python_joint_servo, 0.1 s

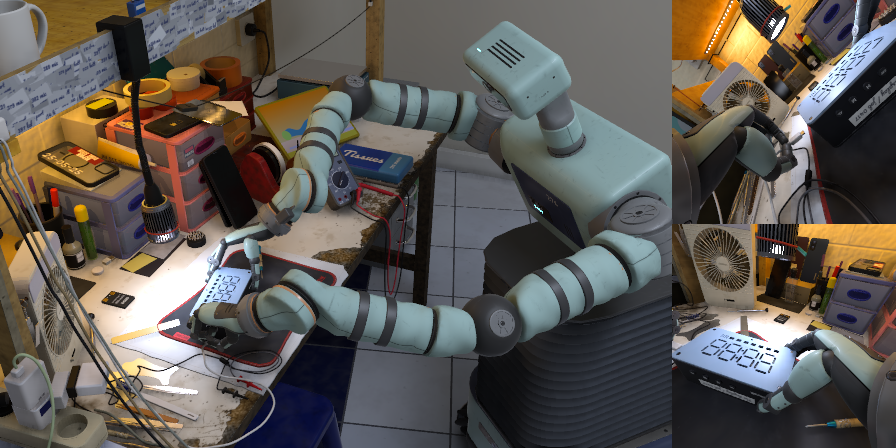R joints 128 51 -98 84 73 -65 148, 789 -70 34, 38 47 -80, 79 -61 1, 67, tips 10 -1 105, 19 81 107, 5 76 106. L joints 102 30 -26 43 76 -57 -1, 869 74 35, 33 -22 -92, -76 52 -39, 0, tips 15 -33 90, 16 -45 92, 5 -38 53. Torso joints 22. Camera 959 904 780, -30 -78 -55, -93 36 -2
right.servo_j([2.239, 0.886, -1.708, 1.459, 1.278, -1.127, 2.575])
right.gripper.move(0.067)
right.move_thumb(0.010, -0.001, 0.105)
right.move_index(0.019, 0.081, 0.107)
right.move_middle(0.005, 0.076, 0.106)
left.servo_j([1.773, 0.518, -0.453, 0.757, 1.325, -0.988, -0.025])
left.gripper.move(0.000)
left.move_thumb(0.015, -0.033, 0.090)
left.move_index(0.016, -0.045, 0.092)
left.move_middle(0.005, -0.038, 0.053)
torso.move(0.022)

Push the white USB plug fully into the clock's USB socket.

right.servo_j([2.230, 0.880, -1.712, 1.454, 1.270, -1.121, 2.577])
right.gripper.move(0.052)
right.move_thumb(0.011, 0.045, 0.100)
right.move_index(0.017, 0.052, 0.107)
right.move_middle(0.005, 0.065, 0.104)
left.servo_j([1.793, 0.484, -0.453, 0.690, 1.301, -0.916, -0.062])
left.move_thumb(0.016, -0.037, 0.089)
left.move_index(0.017, -0.041, 0.089)
